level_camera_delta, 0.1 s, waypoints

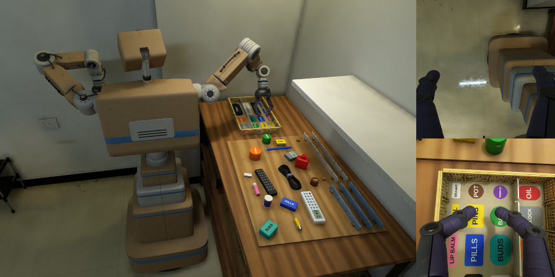R 321 799 1295, 3 83 -56, -99 -4 -11, 26, tips 0 -22 146, 0 21 147. L -583 787 1326, 0 100 0, 98 0 18, 126, tips 0 75 146, 0 -74 147. Base. Camera 882, 1 60 80, 100 -1 0

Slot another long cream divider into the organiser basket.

R555498431500500500501t500501500i500500500 L500500500500500500500 B500500500
